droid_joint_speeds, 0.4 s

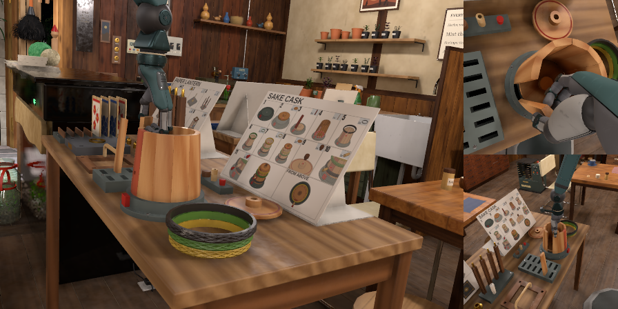R joints -35 54 108 19 75, 405 283 179, -47 38 -80, 60 -52 -60, 5, tips 19 56 117, 23 74 98, 5 77 104. Torso joints 890. Base. Camera 360 -691 323, 26 94 -20, 96 -25 9

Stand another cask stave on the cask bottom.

[0.01, 0.15, -0.08, -0.07, -0.01, 1.00, 0.000, 0.000, 0.000, 0.000, 0.000, 0.000, 0.000, 0.000, 0.000, 0.000, 0.000, 0.000, 0.000]
